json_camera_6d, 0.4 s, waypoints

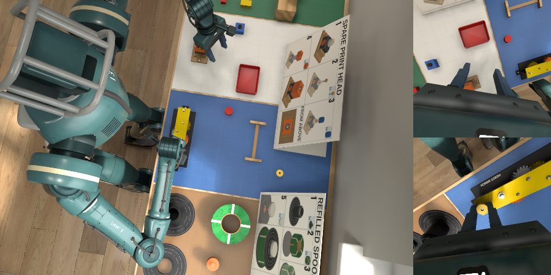R -112 76 1318, -2 22 98, 42 -88 20, 24. L 38 -292 1288, 27 41 87, -63 76 -17, 54. Base. Camera 1368, 1 -22 -98
{"right": {"position": [-0.112, 0.076, 1.318], "rotation": [-0.907, -0.413, 0.075, 0.420, -0.884, 0.204], "gripper": 0.024}, "left": {"position": [0.038, -0.292, 1.288], "rotation": [0.730, 0.502, -0.463, -0.628, 0.760, -0.166], "gripper": 0.054}, "base": [0.000, 0.000, 0.000]}

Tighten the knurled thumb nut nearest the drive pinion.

{"right": {"position": [-0.110, 0.076, 1.318], "rotation": [-0.401, -0.894, 0.201, 0.916, -0.389, 0.098], "gripper": 0.015}, "left": {"position": [0.038, -0.292, 1.288], "rotation": [0.731, 0.502, -0.463, -0.628, 0.760, -0.166], "gripper": 0.054}, "base": [0.000, 0.000, 0.000]}
